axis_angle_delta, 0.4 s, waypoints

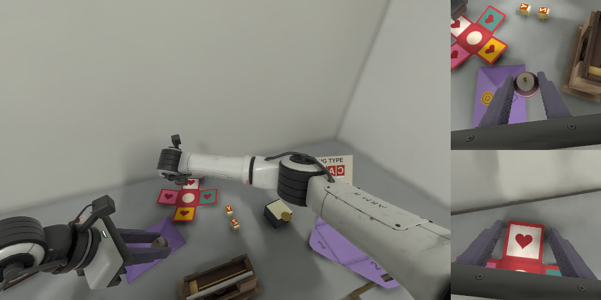R 687 -95 788, 57 -23 -79, -37 -93 0, 80. L 425 34 842, 25 -56 -79, -91 -41 1, 41. Base. Camera 152 -32 1283, 76 -29 -58, -36 -93 0

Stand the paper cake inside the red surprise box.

right position: -1.9 -2.0 5.1; rotation: 0.94 0.26 0.20 9.8; gripper: 7.7
left position: 5.3 -2.8 -0.1; rotation: 0.01 -0.02 1.00 13.4; gripper: 4.0
base: 0.0 0.0 0.0
